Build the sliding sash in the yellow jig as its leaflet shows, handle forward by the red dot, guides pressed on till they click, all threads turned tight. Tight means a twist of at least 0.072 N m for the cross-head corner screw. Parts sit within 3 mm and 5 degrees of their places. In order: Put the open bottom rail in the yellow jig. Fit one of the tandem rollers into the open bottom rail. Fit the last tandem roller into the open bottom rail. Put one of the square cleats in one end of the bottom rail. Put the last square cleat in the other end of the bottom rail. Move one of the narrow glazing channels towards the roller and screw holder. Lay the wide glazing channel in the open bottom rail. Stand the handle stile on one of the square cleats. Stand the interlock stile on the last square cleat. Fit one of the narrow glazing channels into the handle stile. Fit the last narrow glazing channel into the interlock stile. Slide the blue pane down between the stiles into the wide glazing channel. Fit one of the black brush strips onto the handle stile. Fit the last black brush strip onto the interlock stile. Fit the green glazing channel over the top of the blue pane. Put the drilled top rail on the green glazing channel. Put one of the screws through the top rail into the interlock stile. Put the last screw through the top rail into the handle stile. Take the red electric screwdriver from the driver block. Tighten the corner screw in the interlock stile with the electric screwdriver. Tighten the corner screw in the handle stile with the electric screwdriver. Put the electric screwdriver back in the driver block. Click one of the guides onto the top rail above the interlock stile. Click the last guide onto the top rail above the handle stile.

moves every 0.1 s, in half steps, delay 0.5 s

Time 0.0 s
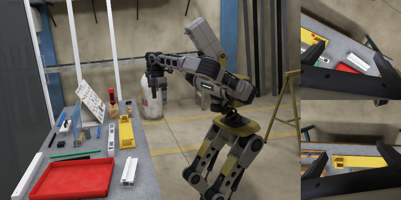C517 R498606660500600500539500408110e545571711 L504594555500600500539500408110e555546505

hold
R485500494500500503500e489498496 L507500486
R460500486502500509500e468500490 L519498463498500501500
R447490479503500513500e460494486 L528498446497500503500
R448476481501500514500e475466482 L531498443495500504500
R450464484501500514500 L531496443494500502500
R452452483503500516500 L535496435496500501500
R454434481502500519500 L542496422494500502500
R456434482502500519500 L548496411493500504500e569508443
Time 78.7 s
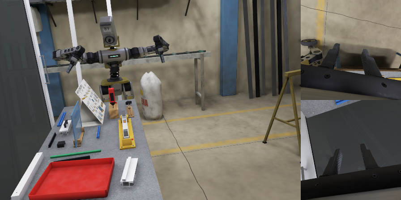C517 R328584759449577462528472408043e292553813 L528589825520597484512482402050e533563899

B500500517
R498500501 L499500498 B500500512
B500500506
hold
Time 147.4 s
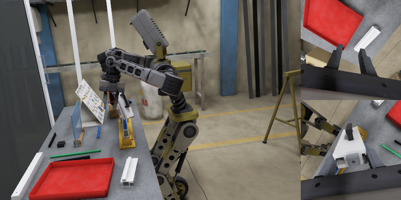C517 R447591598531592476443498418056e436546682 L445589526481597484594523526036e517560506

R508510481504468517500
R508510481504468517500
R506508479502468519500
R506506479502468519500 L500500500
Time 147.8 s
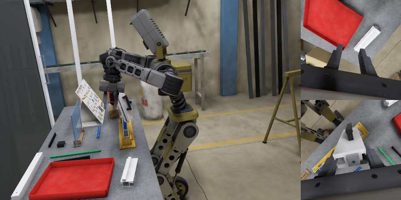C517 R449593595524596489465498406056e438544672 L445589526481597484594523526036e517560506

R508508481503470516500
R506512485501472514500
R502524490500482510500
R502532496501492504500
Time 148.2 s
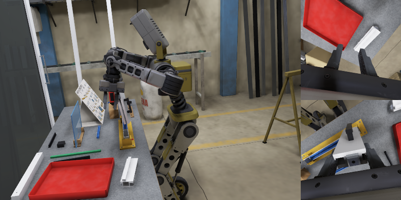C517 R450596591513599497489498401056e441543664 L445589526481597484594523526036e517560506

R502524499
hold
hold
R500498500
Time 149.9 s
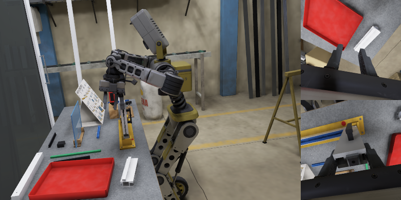C517 R452611586500600500513500401056e442548657 L445589526481597484594523526036e517560506

hold
hold
hold
hold
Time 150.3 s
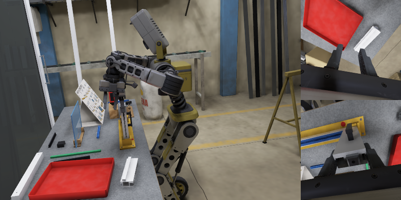C517 R452614586500600500513500401056e442549657 L445589526481597484594523526036e517560506

hold
R500474500 L506524492502504499540
R500448500 L513550484503508495540
R500434500 L521574478504512492527
R498432507 L524588472505514491500
R491444536501498502500 L527594470505516491500
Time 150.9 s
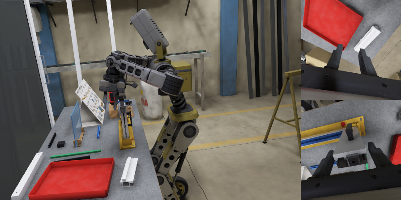C517 R452614586500600500513500401074e442549657 L445589526481597484594523526036e517560506

R485462570503496503500 L527596470505516491500
R479480595504494505500e480476586 L527596473505516491500
R477490604504492505500e482482595 L527594470505516491500e530516509
R478494606505492503500e485490598 L527594470505516491500e525500505
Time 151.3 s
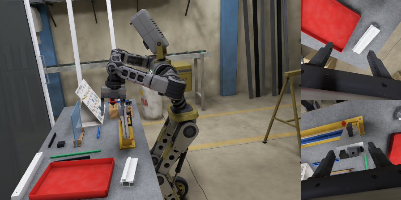C517 R452603587500600500513500401074e444543659 L448601522484598487596518520078e523569505

R478496606505494503500e490494599 L527594470505516491500e515494503
R477498607504494505500e497498601 L526590471505516491500e506492501
R477496607504492505500e503502601 L525582474505514491500e497490500
R477496607505492503500e509506602 L519564479503510495500e493490498
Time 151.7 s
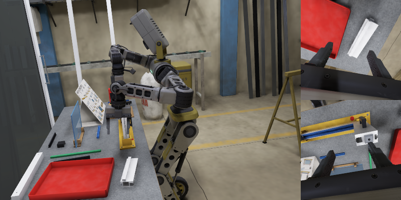C517 R448595602497600501516502401074e440538676 L454622516490599493599510509078e530576506

R478496606505492503500e517508600 L513544484502508496500
R478496606505494503500 L506524492
R477494607504494505500
R476494606504492505500
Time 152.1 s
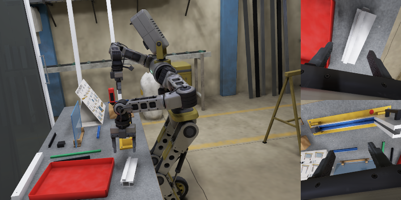C517 R444594625494600503522505402074e439538698 L460643509497600498600503497078e532574506

R478496606505492503500
R478496606505494503500e552524589
R476494606504494505500e561524584
R477494604504492505500e564530577
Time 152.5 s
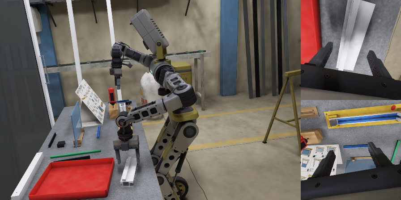C517 R439593648491599506527508404074e444541720 L462651506500600500600500492078e530574506

R478496606505492503500e564536569
R477496604505494503500e566536562
R476496606504494505500
R476494606504494505500
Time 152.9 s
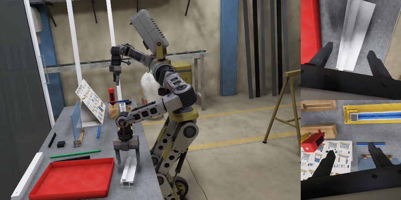C517 R434592672487599507532511406074e456546740 L462651506500600500600500492078e530574506

R477494604504494505500
R479494603505494506500
R479494595504494505500
R484496575504494502500
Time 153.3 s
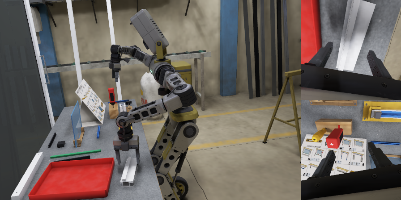C517 R429591694483598509536515408074e471555754 L462651506500600500600500492078e530573506

R488498551504496502500
R493498526
hold
hold
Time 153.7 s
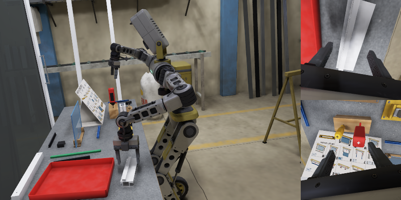C517 R424590717479597510540518410074e483562761 L462651506500600500600500492078e530573506

hold
R500500500
L500504500
L501522502
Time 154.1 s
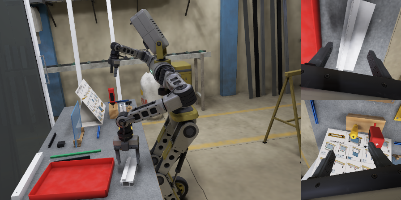C517 R422589727478597511542520412074e486564762 L462651506500600500600500492078e530573506

L503540500
L503548500
L500550500
L500546500
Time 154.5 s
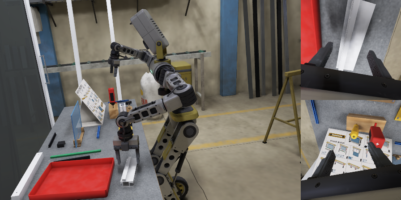C517 R422589727478597511542520412074e486564762 L462651506500600500600500492078e530573506

L500540500
L500524500
hold
hold
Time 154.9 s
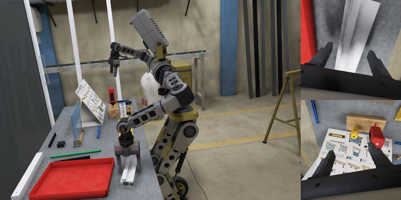C517 R422589727478597511542520412074e486564762 L462661506500600500600500492078e526572506

L500498500500498500460
L500500500500498500460
L500500500500500500460
L500500500500500500490
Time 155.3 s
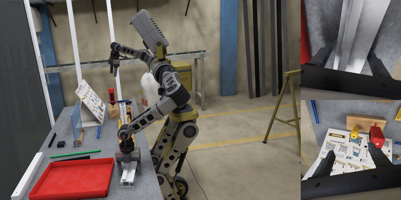C517 R422589727478597511542520412074e486564762 L462666506500600500600500492078e523572505

L500500500500500500490
L500500500500500500490
hold
hold
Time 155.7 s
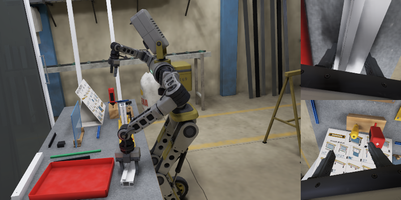C517 R422589727478597511542520412074e486564762 L462666506500600500600500493056e523572505

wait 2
R502498490499510498504 L500476500
R508494478499520496500 L498450501
R512492467498528491500 L489432512506502501500
R512492461497532490500 L479422522513504497500
R513490459497536490500 L468414534520508496500
R515490459498536488500 L460412543525508495500
R515490459498536488500 L458412547527508496500
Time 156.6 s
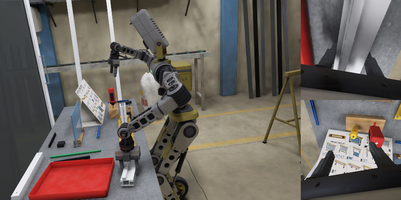C517 R423589724480597512536519409078e484563761 L462661507500600500600500493057e526572506

R514490457497536490500 L457412548529508494500
R514490457497536490500 L458412547529510494500
R514490457497536490500e475472479 L457410546527510496500
R514490457497538490500e482466481 L457410546527508496500
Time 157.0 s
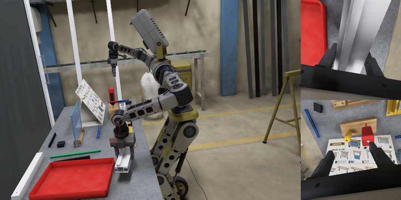C517 R426586716492599514513515402078e476558757 L456643513502599513599499488057e525571505

R516490456495538491500e488462482 L457410548527508496500
R516490456495536491500e490464482 L458414553527508496500
R513490456494536492500e489474483 L459420560528508493500
R512490454492536494500e487484485 L462432573528508493500
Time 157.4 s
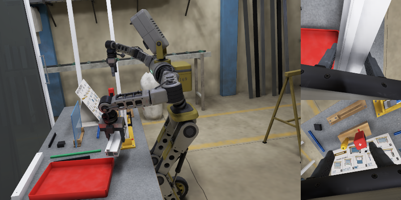C517 R429584706503599513487514402078e469554753 L447624524508594533598499481057e515568505

R513490456492536494500e489486486 L465446586526508494500
R513490456492536494500 L469466598526508494500
R512488454491536495500 L474480604523508494500
R512488454489536493500 L477490604522508492500
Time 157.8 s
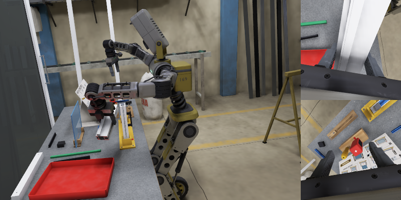C517 R432582696513599508461512409078e466546749 L438605535514585551597499475057e502562507

R513490453491536495500 L478494606521506493500
R512490454491536495500 L478496606521506493500e449500526
R512488454489536496500 L480496605521506493500
R509488454489536496500 L484496606519504495500e450520528
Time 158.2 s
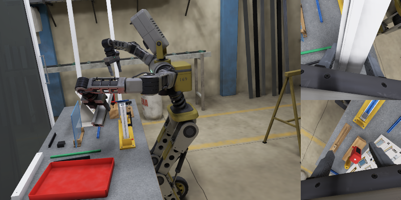C517 R435580687518598498438509422078e464544746 L431597556522573565595499468057e490560511

R510490453490536498500 L492496607516504494500e456538526
R509490454490538498500 L504498606515504496500e462548523
R509488454489536499500 L514498602510502497500
R509488454489536499500 L526498601506502498500
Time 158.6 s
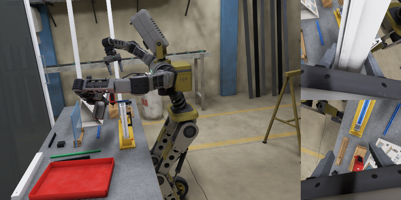C517 R437577676519597485419507442078e463542744 L426595579530561574593499463057e479560517

R509490454488536502500e500496497 L536498597504500499500e480518517
R507490455490536503500e505488496 L541500593
R507488455490536503500 L541500585
R507486455490536503500 L536500566
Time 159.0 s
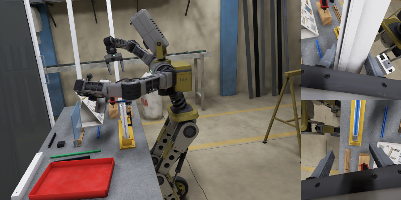C517 R439575666515595473406505466078e463540743 L427595602534552579592500460057e470568523

R506488457488536502500 L524500545
R506490457488536502500 L511500522
R506490457490536503500
R507488458490536503500
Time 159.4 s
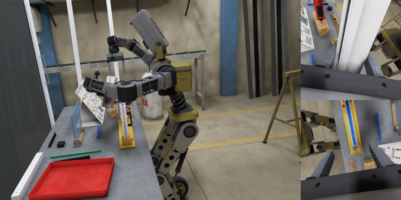C517 R441572656505593463400502492078e464537742 L435594622535550579592500460057e466570527

R505488459490534503500
R503492469493526504500e512468483
R503494479494518502500
R502496490496510501500
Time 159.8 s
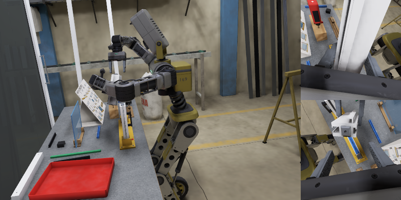C517 R442570647492590457402500519078e464532740 L438595629534550579592500460057e464570528

R500498497
hold
hold
R495516491
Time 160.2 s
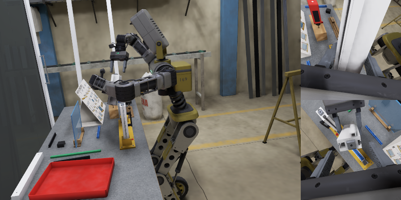C517 R443568640481587454408500539078e466526736 L438595629534550579592500460057e464570528

R492534484502500499500
R491542479 L500500500
R492538481
R493534482
R493530485
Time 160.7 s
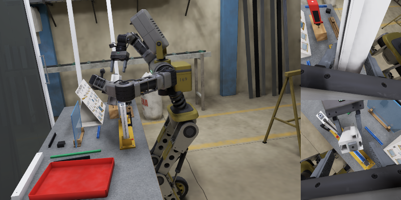C517 R443568639480586454408500540078e466526735 L438595629534550579592500460057e464570528

R495518491
R497506497
hold
R500500500500498500460
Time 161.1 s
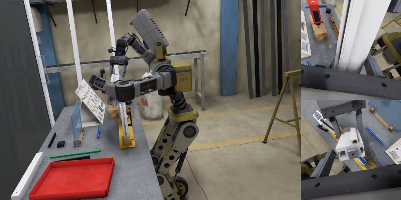C517 R441576635481587455408500540078e461526731 L438595629534550579592500460057e464570528

R500500500500498500460
R500498500500500500460
R500498500501500502490
R500500500501500502490
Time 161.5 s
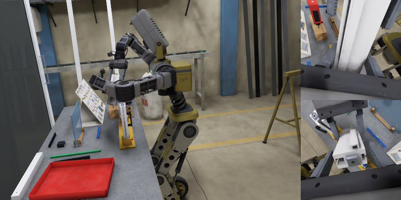C517 R440580633480587455408500540078e460526730 L438595629534550579592500460057e464570528

R500500500500500500490 L502500499500502500500
hold
hold
hold
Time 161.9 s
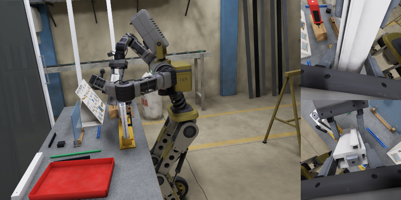C517 R440580633481587454408500539056e460526729 L438595629534550579592500461057e464570528

hold
L500500500500500500522
hold
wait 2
L495492488
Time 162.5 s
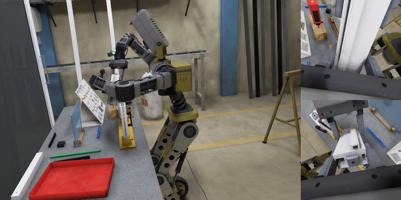C517 R440580633481587455408500540056e460526729 L438595629535550579592500460057e464570528

L486480467
L478470445498498501500
L476466427495496504500
L484474417488492507500
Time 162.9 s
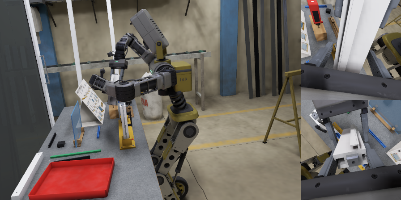C517 R440580633481587455408500539056e460526729 L438595629534550579592500460079e464570528

L498490416478484511500
R501502504502504499500 L508500418472480513500
R500506513503512497500 L509504417472478513500e568470460
R498510523508520494500 L509506417472478513500
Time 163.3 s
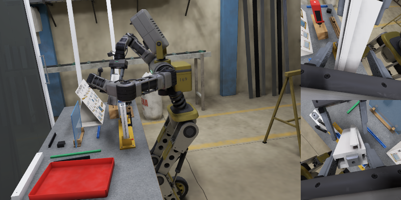C517 R440580633481587455408500539056e460526729 L435590620533551579592500461079e468568524

R500516531511528491500e516482497 L509504417470478514500
R500518534514532491500 L508504416469478513500
R499518537514532491500 L508504416469478510500
R499518537512532490500 L508504416471480509500
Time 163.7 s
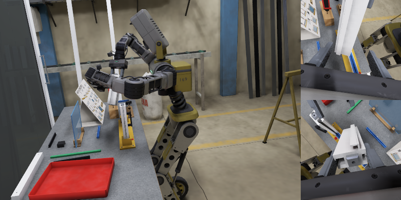C517 R440580634480588456409501541056e460525729 L435588602519566573596503473079e481562515

R501518536511532488500 L510502414471480509500
R501518536511530488500 L511502413468478508500
R501518536511530488500 L513502415468478505500
R501518536511532488500 L511502413468478503500
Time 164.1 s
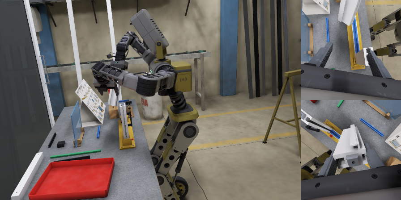C517 R440584640478592468420501560056e463522729 L437589583500581558599508488079e495560510

R501518533508532488500 L513502412467478501500
R501518533507532486500 L514500413467478501500
R502518534509532485500e504496502 L514498413467480501500
R504518533507532486500e504496502 L513500415467480501500
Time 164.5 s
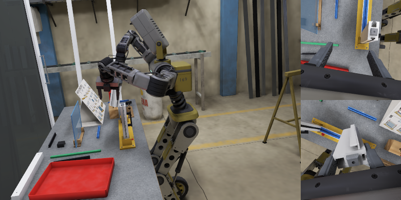C517 R440588648480596481436502577056e464521728 L439589564487592537599513502079e505561507

R504516533507532486500e502502506 L514500416469478500500
R504518533506530485500e496512511 L514498429473482499500
R503520529504528486500e489522515 L510498446479486499500
R502524522505520491500e483524511 L505500468487492500500
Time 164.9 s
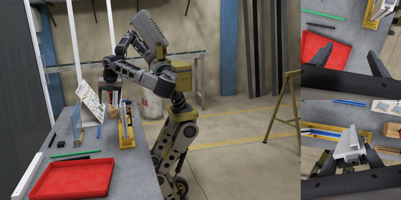C517 R440592656487599491457502590056e465521729 L442589545481597512597517515079e511563506

R502532512503510495500e484518503 L501500486
R501530504
L500500500498500501500
R500502500500500500500
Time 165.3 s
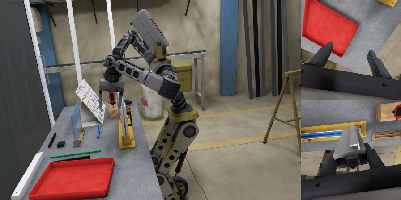C517 R441596663497600498479501598056e464523731 L444589529481597489594521525079e515564505

hold
hold
R500506500
R501514502499502498500
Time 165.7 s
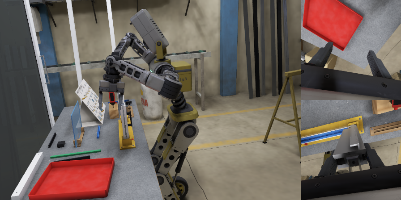C517 R441602665500600500487500599056e461526731 L445589526481597484594522526079e515564505

R501520502
R501520502
R502526499
R500530500e485516497
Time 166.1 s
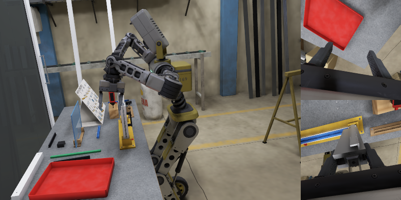C517 R441603665500600500487500599056e461526731 L445589526481597484594523526079e515564505

R500530500e481526502
R500528500e484524503
R500516500e492512499
hold
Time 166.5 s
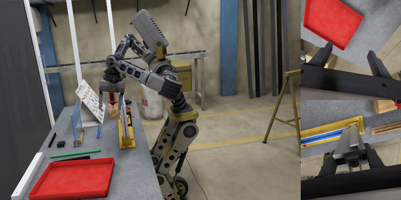C517 R442608665501600500488501599056e459528731 L445589526481597484594523526079e515564505

R500500500
hold
R500500500500500500518
hold
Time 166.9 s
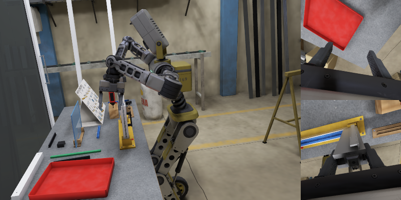C517 R442614666501600500488500599056e456532731 L445589526481597484594523526079e515564505

hold
hold
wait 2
R500474500
R500448500
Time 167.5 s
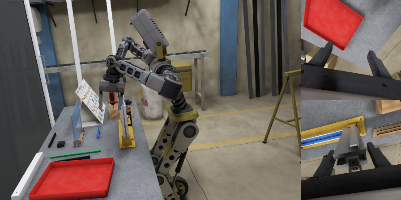C517 R442614665501600500488500599074e456532731 L445589526481597484594523526079e515564505

R500434500
R495434497500496500500
R473446483500486503500
R450466471499474506500
R438484463498468507500
R434496461498466507500e470500460
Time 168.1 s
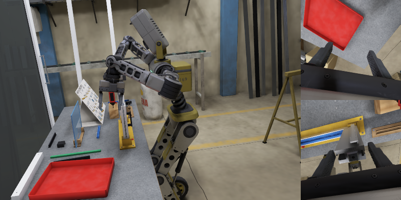C517 R442606665501600500488501599074e459530733 L445589526481597484594523526079e515564505

R433500459496464508500
R432500458496464508460
R433502459496464508460
R436504460496466508476
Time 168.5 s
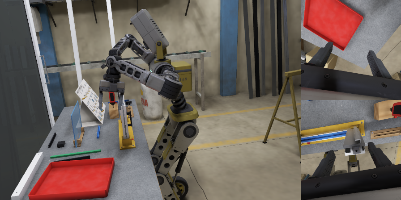C517 R434596661498600499474501597074e457528728 L445589526481597484594523526079e515564505

R446514466495466507500
R457526473495468507500
R473534483495474507500
R484540490495476504500
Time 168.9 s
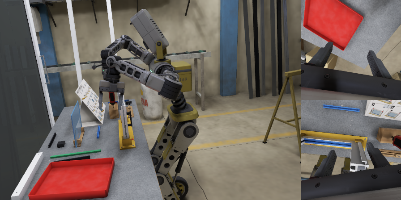C517 R420596652494600496450501586038e450530720 L445589526481597484594523526079e515564505

R488552492494474505500
R488566492493470504500e485534504
R490572490493466504500
R488574489493466504500
